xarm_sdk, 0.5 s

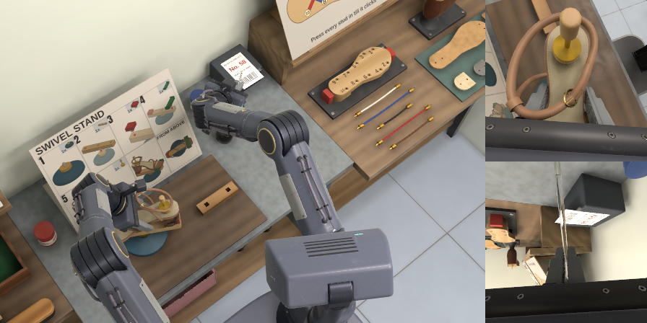R 687 -413 971, 36 -76 -54, 91 42 0, 4. L 529 11 927, -23 -45 -87, -89 45 0, 50. Base. Camera -161 325 2590, 35 -32 -88, -62 -78 4
right.set_servo_cartesian([686.5, -412.6, 970.9, 179.8, 57.4, 114.9])
right.set_gripper_position(32)
left.set_servo_cartesian([528.7, 11.1, 926.6, 179.9, -30.1, -116.8])
left.set_gripper_position(389)
base.move(0.0, 0.0, 0.0)

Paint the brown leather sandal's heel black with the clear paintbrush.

right.set_servo_cartesian([680.1, -400.2, 949.5, 179.7, 57.7, 114.8])
right.set_gripper_position(0)
left.set_servo_cartesian([528.6, 11.1, 926.0, 179.9, -30.0, -116.8])
left.set_gripper_position(256)
base.move(0.1, -0.1, 0.0)
